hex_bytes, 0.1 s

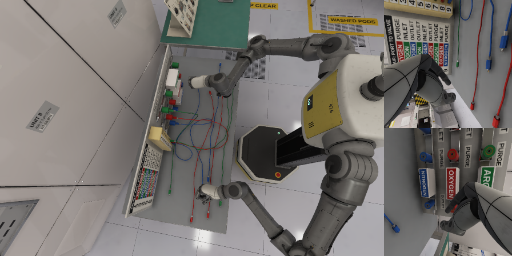R -52 937 617, -22 66 72, -96 -3 -26, 11, tips 15 32 134, 17 70 136, 7 47 80, -11 43 71. L -22 1003 -86, -41 68 -61, 84 2 -54, 11, tips 15 -31 134, 17 -70 135, 7 -47 80, -11 -43 71. Base. Camera 1877, -7 95 31, 100 7 0

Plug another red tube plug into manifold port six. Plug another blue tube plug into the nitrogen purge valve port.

83B7FD90F899810879E578008008008008008008008008008008008007CC8CB89E75580F768E30800800800800800800800800800800800800800800800
